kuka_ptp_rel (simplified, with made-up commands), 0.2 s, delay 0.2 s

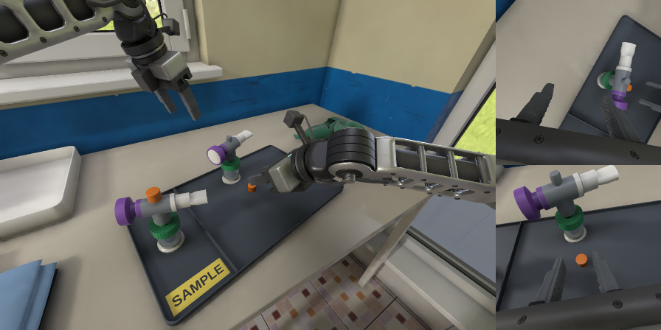R joints 65 63 -68 132 -130 55 42, 464 -143 826, 66 41 -63, 53 -85 0, 38. L joints 108 10 -89 55 -77 83 -1, 585 6 949, 23 -28 -93, -75 -66 1, 68. Torso joints 227. Base. Head -15 36. Camera 125 -22 1116, 78 -21 -59, -26 -97 0

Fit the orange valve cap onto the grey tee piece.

; hold
